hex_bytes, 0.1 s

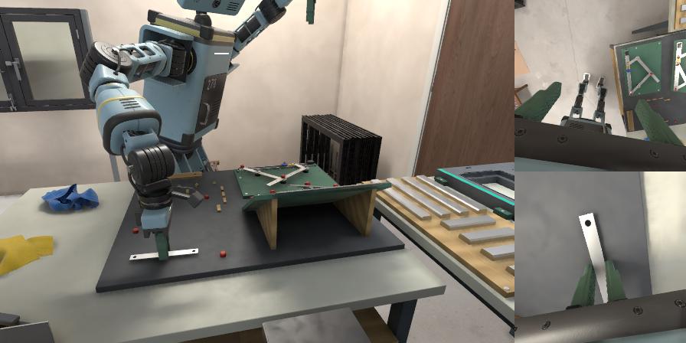R -210 413 548, 0 100 0, 16 0 -99, 16. L 199 -111 1243, 0 100 0, -22 0 -97, 110. Base. Camera 445, 0 38 93, 100 0 0

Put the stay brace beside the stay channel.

8987147BC8007FD7D2FFF800800800800800800000800800800
